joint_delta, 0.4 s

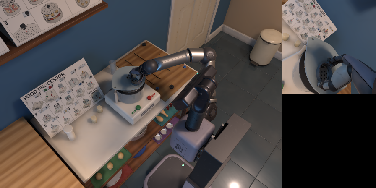R joints 148 37 58 112 -81 -67 69, 474 -56 241, 0 0 -100, 100 0 0, 48, tips 12 9 104, 20 70 105, 5 70 105, -8 36 47. Torso joints 628. Base. Camera -143 554 1257, 41 -44 -80, -73 -69 0

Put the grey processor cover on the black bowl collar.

R500486491509481501508485t502531493i498481497m500487497r500499501 B500500500
